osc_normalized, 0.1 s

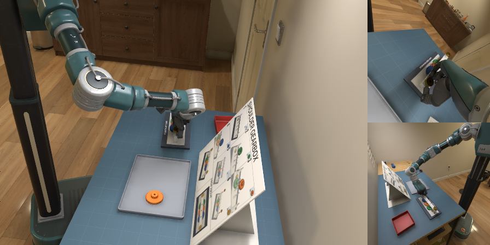R 433 -330 61, -1 0 -100, 6 100 0, 18, tips 18 24 107, 17 69 108, 6 45 63, -10 42 56, -22 42 50. Base. Camera 84 -1275 801, 30 77 -57, 94 -32 7

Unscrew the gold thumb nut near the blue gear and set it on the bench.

[-0.002, -0.004, -0.002, 0.000, -0.003, -0.273, 0.64, 0.000, 0.000, 0.000, 0.000, 0.000, 0.000, 0.000, -0.006, 0.019, 0.000, -0.003, 0.007, 0.003, -0.006, 0.013, 0.000, 0.000, 0.000]
